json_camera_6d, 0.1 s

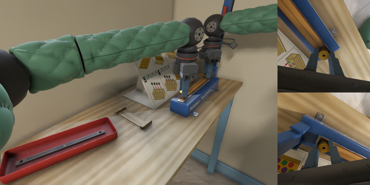R 318 -85 733, 5 88 47, -3 47 -88, 25. L 168 -3 590, 5 88 47, -2 47 -88, 25. Camera 369, -5 -88 -47
{"right": {"position": [0.318, -0.085, 0.733], "rotation": [0.998, -0.031, -0.047, -0.027, 0.468, -0.883], "gripper": 0.025}, "left": {"position": [0.168, -0.003, 0.590], "rotation": [0.999, -0.033, -0.040, -0.020, 0.470, -0.883], "gripper": 0.025}}

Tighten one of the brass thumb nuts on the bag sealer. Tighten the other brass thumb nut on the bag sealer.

{"right": {"position": [0.317, -0.086, 0.733], "rotation": [0.978, -0.137, 0.159, 0.204, 0.447, -0.871], "gripper": 0.040}, "left": {"position": [0.166, -0.002, 0.591], "rotation": [0.977, -0.137, 0.161, 0.206, 0.450, -0.869], "gripper": 0.040}}
